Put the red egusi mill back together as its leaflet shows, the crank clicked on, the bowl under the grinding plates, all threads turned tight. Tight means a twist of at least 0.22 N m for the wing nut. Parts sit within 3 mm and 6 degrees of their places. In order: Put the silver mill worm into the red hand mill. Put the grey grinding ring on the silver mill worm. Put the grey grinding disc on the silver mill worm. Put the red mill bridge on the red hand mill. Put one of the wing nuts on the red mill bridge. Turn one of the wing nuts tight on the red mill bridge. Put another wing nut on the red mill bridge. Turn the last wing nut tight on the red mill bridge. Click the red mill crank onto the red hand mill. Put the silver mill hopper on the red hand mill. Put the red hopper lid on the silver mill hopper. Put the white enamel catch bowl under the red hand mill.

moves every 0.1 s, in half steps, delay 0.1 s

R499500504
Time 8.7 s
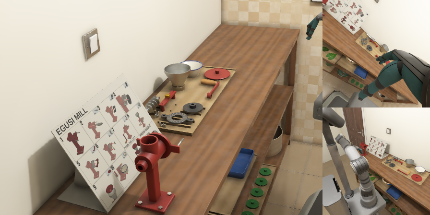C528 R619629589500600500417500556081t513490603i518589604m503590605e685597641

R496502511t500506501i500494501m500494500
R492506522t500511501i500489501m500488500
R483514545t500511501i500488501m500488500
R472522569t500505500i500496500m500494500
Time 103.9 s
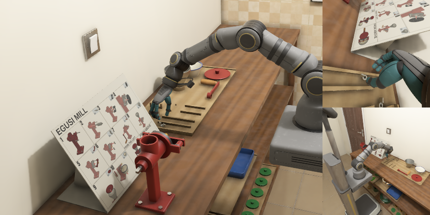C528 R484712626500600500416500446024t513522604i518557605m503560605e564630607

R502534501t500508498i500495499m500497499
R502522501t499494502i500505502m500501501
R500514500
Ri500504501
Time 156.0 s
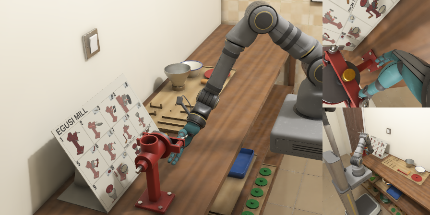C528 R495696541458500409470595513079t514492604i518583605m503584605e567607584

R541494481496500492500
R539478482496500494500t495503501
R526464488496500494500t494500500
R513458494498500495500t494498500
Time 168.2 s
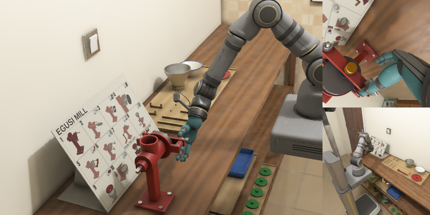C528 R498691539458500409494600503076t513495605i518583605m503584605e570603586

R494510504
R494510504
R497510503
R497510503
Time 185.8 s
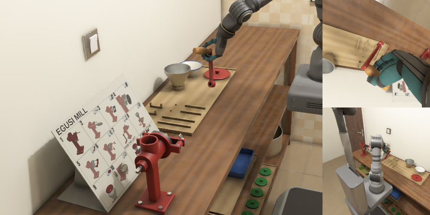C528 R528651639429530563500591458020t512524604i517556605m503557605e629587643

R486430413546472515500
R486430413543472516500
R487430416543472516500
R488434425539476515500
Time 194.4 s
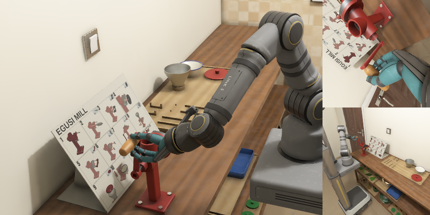C528 R469652489409486540488599507020t514523605i519555605m504556605e564592510

R507500515
R506498513
hold
hold
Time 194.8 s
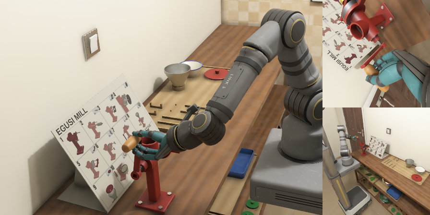C528 R471652492409486540488599507020t516523605i518556605m504555605e566591511

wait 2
R499498502
R498498499t498518494
R498500495
R496500494
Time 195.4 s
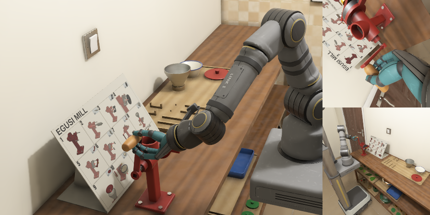C528 R470652491410486540488599507020t516523605i518556605m504555605e566591511

hold
hold
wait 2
R500498500503500499500t498518494i499487496
R497498497504500500500
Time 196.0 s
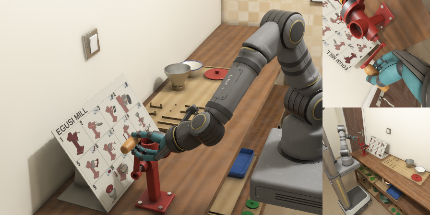C528 R470652491410486540488599507020t515524604i518556605m504556605e565591511

R496498494508502496500
R495500492510502495500
R494500493510502495500
R496498494508502496500
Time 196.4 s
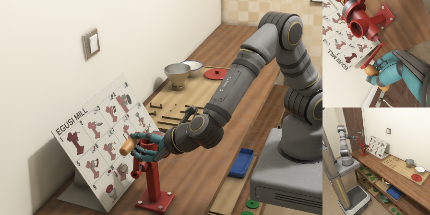C528 R469652489410486540490599512020t514524604i518556605m504556605e563593509

hold
hold
R499498502
hold
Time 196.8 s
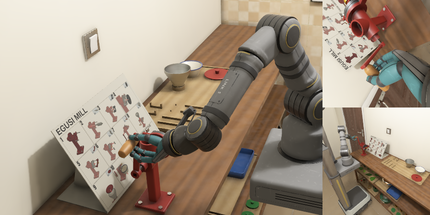C528 R469652488410486541491599514020t514524604i518556605m504556605e562593508

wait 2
R502498507
R504498512
R505498515502500501500
R507498515
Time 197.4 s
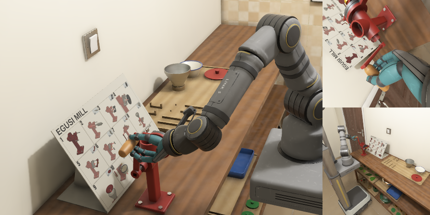C528 R469652489410486541491599514020t514524604i518556605m504556605e563593509

R507500515
R507500515
R503498514t498517494
hold
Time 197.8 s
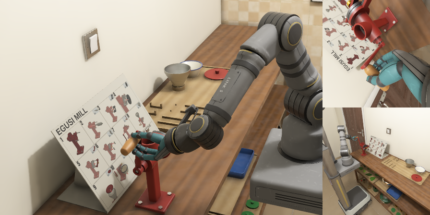C528 R470652492410486541491598515020t514524604i518556605m504556605e564592510

hold
R501498503
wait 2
R506500500501500503500
R511502498504500508500
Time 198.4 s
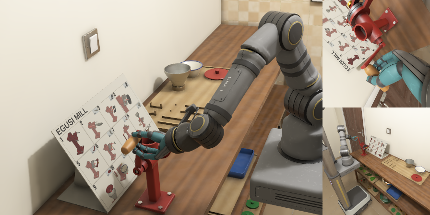C528 R470652492410485541491598515020t514524604i518556605m504556605e564592510

R520504493507500511500
R525508490507500515500
R530512488508500518500
R533514487509500521500
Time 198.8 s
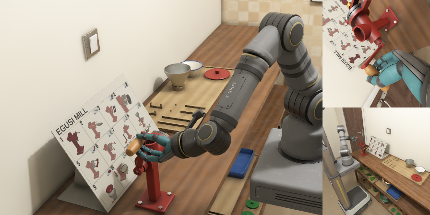C528 R474653490411476540482597519020t514524604i518556605m504556605e564592508

R530514488508500518500
R524512492508500514500
R514506497
hold
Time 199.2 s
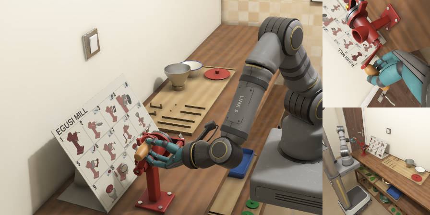C528 R479655488414466538473594523020t513524604i518556605m504557605e563594505

R502500501500500500500
hold
hold
R506498500499500497500t498512497i499489497m500494498
R511498498497500497500t499504499i500496499m500498499
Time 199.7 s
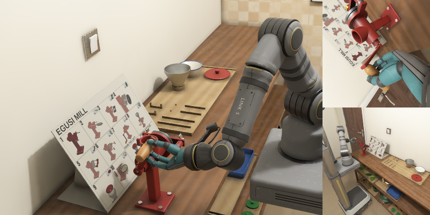C528 R479656488414466538473593523020t513524604i518556605m504557605e563594505

R522504493496500494500t500499500i500501500m500501500
R530512488495502492500t500498500m500501500
R541526483493502489500t500497500i500501500m500501500
R546540481490500486500t500497500i500501499m500501499
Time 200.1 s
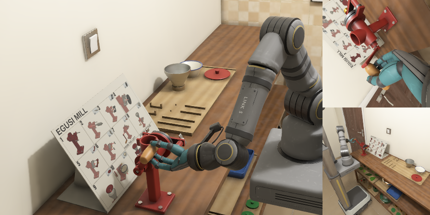C528 R482657487413469539475595521023t513524604i518559606m504559606e564593505

R546552481490500486500t500496500i500502499m500503499
R541560483490500486500
R533566487490500486500
R525570490489500483500
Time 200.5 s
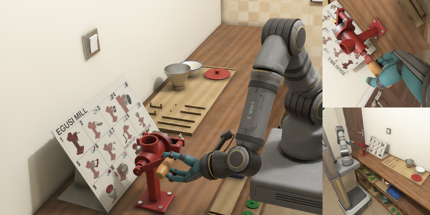C528 R490667483411479541484598516032t513520604i518564605m504564606e563595502

R519572494489500483500
R515574495489500485500i500496500
R506574500490500486500m500498499
R496576505489500485500i500496500
